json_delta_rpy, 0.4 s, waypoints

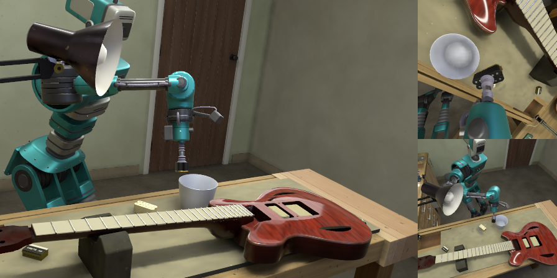R 519 -331 142, 26 -28 -92, 27 -90 35, 0. Camera 905 -1315 540, -30 91 -30, 93 35 13

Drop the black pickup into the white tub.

{"arm": {"position": {"x": 26.5, "y": 46.5, "z": -29.2}, "rotation": {"roll": 13.1, "pitch": 8.3, "yaw": 1.3}}}
